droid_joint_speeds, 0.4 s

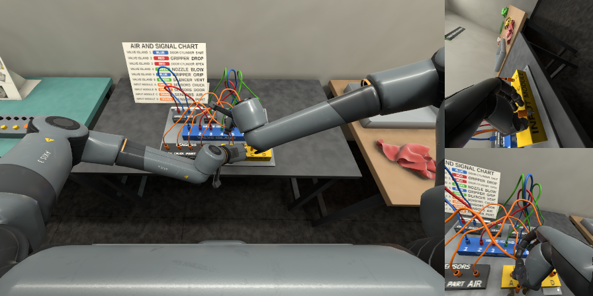R joints 90 53 -112 123 35 -58 144, 531 -20 211, 3 36 -93, 92 -38 -12, 0, tips 17 37 108, 24 51 109, 6 45 63, -14 42 56. L joints 61 39 -106 103 -8 -37 52, 487 -47 82, 50 10 -86, -25 97 -3, 24, tips 17 -26 124, 25 -67 125, 6 -67 124, -14 -68 121. Torso joints 775. Base. Head 0 57. Camera 120 0 716, 54 0 -84, 0 -100 0

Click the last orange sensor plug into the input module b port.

[0.00, 0.00, 0.00, 0.00, 0.00, 0.00, 0.00, 1.00, 0.000, 0.000, 0.000, 0.000, 0.000, 0.000, 0.000, 0.000, 0.000, 0.000, 0.000, 0.000, 0.01, -0.02, 0.00, -0.05, 0.05, 0.05, -0.01, 0.75, 0.000, 0.000, 0.000, 0.000, 0.000, 0.000, 0.000, 0.000, 0.000, 0.000, 0.000, 0.000, 0.000, 0.000, 0.000, 0.000, 0.00, 0.00]
